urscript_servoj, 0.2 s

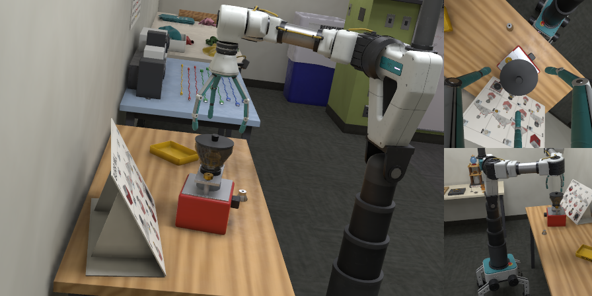R joints 94 35 -83 114 95 -97 -11, 525 -75 306, 0 0 -100, 0 100 0, 139, tips 0 -76 200, 66 38 200, -66 38 200. Torso joints 405. Base. Camera 923 1397 772, -26 -91 -33, -96 23 14
servoj([1.6369, 0.6148, -1.4568, 1.9854, 1.6632, -1.6900, -0.1918])
rq_move(52)
set_thumb([0.000, -0.076, 0.200])
set_index([0.066, 0.038, 0.200])
set_middle([-0.066, 0.038, 0.200])
set_torso([0.405])
set_base([0.000, 0.000, 0.0000])

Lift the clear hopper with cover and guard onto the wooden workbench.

servoj([1.6309, 0.6169, -1.4604, 1.9904, 1.6567, -1.6853, -0.1898])
set_base([0.000, 0.000, 0.0001])
